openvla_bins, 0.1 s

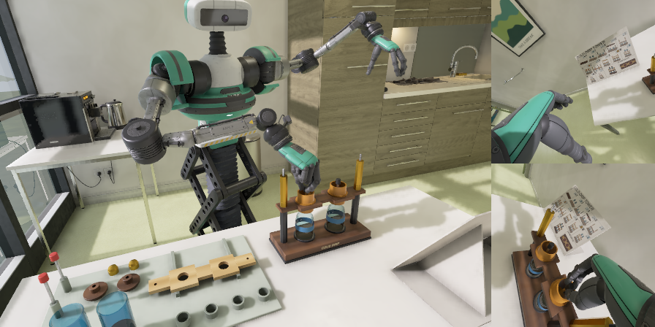R 172 66 779, 11 92 37, 84 11 -53, 4, tips 14 35 124, 25 54 126, 6 54 125, -10 43 56, -22 41 51. L 525 -348 1043, 5 92 38, -61 -27 74, 96, tips 15 12 123, 21 -106 124, 4 -106 125, -13 -107 122, -28 -104 102. Base. Camera 1309, -5 -92 -38

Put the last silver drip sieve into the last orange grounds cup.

128 128 128 128 128 128 16 128 126 128 128 130 128 128 130 128 128 128 128 128 128 128 128 128 128 128 128 128 255 128 128 128 128 128 128 128 128 128 128 128 128 128 128 128 128 128 128
